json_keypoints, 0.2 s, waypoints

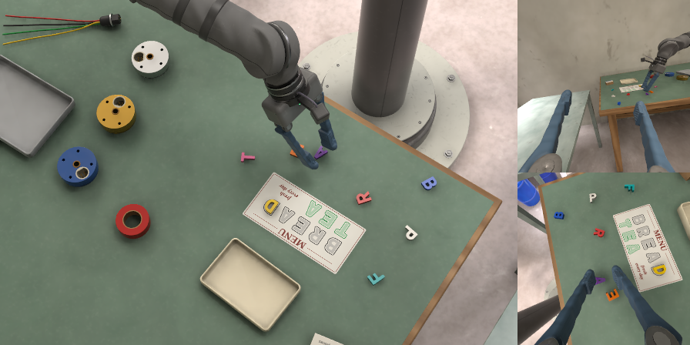R 420 -355 864, 39 21 -90, 47 -89 0, 34. L 415 105 1029, 56 -83 -7, -80 -51 -32, 124. Camera 1026 -619 2265, -39 10 -91, 33 94 -4
{"right": {"points": [372.9, -380.1, 971.1, 407.5, -331.3, 863.6, 432.8, -379.3, 863.6]}, "left": {"points": [348.3, 204.2, 1037.4, 358.0, 68.1, 1006.3, 472.9, 142.2, 1051.8]}}

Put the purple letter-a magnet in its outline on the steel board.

{"right": {"points": [366.0, -368.6, 968.3, 401.4, -320.7, 860.6, 425.6, -369.3, 860.7]}, "left": {"points": [348.2, 204.3, 1037.3, 358.0, 68.2, 1006.2, 472.8, 142.2, 1051.7]}}
